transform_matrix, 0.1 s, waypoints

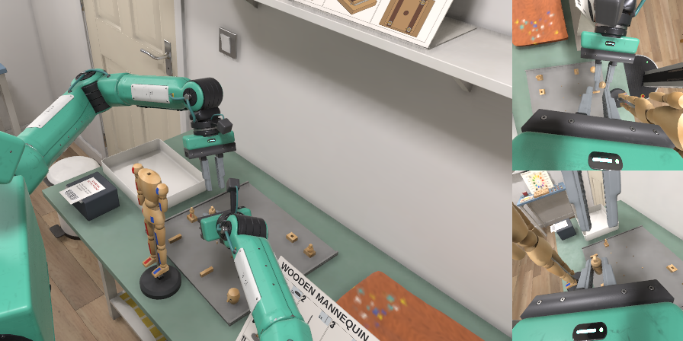R 516 162 1028, -5 86 -50, 100 5 -1, 17. L 531 182 1109, -1 -42 -91, -100 2 0, 20. Base. Camera 247 -639 1795, 34 73 -60, 92 -39 5
right matrix: -0.013 0.999 -0.045 0.516 0.503 0.046 0.863 0.162 0.864 -0.012 -0.503 1.028; gripper: 0.017
left matrix: -0.020 -1.000 -0.006 0.531 -0.906 0.021 -0.422 0.182 0.422 -0.003 -0.907 1.109; gripper: 0.020
base: 0.000 0.000 0.000

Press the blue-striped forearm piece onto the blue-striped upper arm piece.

right matrix: -0.039 0.996 -0.080 0.503 0.504 0.089 0.859 0.155 0.863 -0.006 -0.505 1.029; gripper: 0.000
left matrix: -0.014 -1.000 -0.007 0.521 -0.912 0.015 -0.409 0.185 0.409 0.000 -0.913 1.123
base: 0.000 -0.001 0.000
